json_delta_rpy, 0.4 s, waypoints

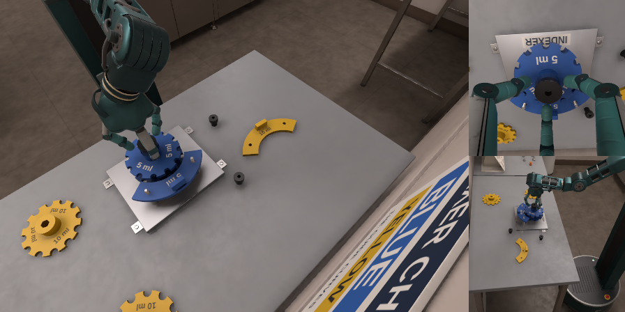R 555 -147 125, 0 0 -100, 55 84 0, 56, tips 0 -36 152, 32 19 152, -30 18 153. Base. Camera 931 -194 575, -42 32 -85, 65 76 -3

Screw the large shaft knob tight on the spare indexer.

{"arm": {"position": {"x": -0.3, "y": 1.1, "z": -1.2}, "rotation": {"roll": 0.2, "pitch": 0.2, "yaw": 45.8}, "grip": 0.37, "thumb": {"thumb_x": 0.0, "thumb_y": 0.2, "thumb_z": 0.2}, "index": {"index_x": -1.7, "index_y": -0.8, "index_z": -0.2}, "middle": {"middle_x": -0.1, "middle_y": 0.2, "middle_z": 0.1}}}
